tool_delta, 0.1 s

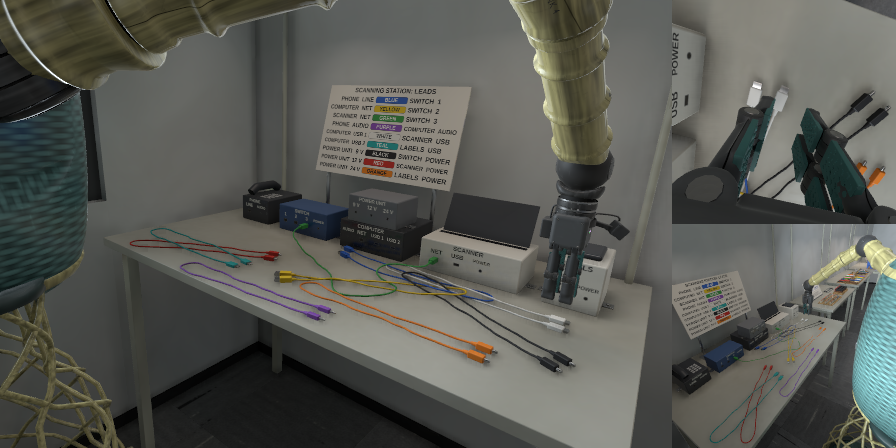R 435 318 745, 0 100 1, -61 1 -79, 31. Base. Camera 1188, 1 27 96, 100 -4 0

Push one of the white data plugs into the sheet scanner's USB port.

R495498513500500503498 B500500500
